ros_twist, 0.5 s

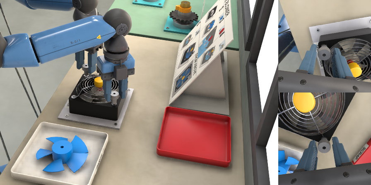R 411 -91 95, 0 -1 -100, 92 40 0, 34. L 314 52 95, 0 0 -100, 85 -52 0, 35. Base. Camera 435 -988 746, 4 81 -58, 100 -1 6

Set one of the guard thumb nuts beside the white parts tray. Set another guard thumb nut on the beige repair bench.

right_twist: {linear: {x: 0.001, y: 0.000, z: -0.001}, angular: {x: 0.01, y: -0.01, z: -0.92}}
right_gripper: {position: 0.000}
left_twist: {linear: {x: 0.000, y: 0.000, z: -0.001}, angular: {x: -0.01, y: -0.01, z: -0.92}}
left_gripper: {position: 0.000}
cmd_vel: {linear: {x: 0.000, y: 0.000}, angular: {z: 0.000}}
